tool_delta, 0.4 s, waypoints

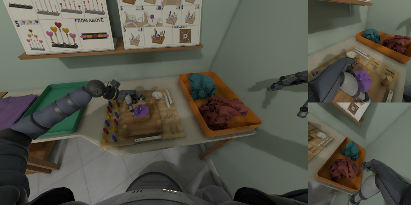R 439 251 233, 0 100 0, 0 0 100, 96, tips 15 -12 123, 21 106 124, 4 106 125, -13 107 122, -28 104 102. L -79 430 348, 54 78 -32, -41 -8 -91, 72, tips 15 12 123, 16 -106 124, 6 -44 76, -10 -40 66, -21 -39 59. Base. Head 0 49. Camera 570, 0 75 66, 100 0 0

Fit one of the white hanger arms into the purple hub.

L488487491497491511487t500489501i499512501m500500499r500500500l500500500 B500500500
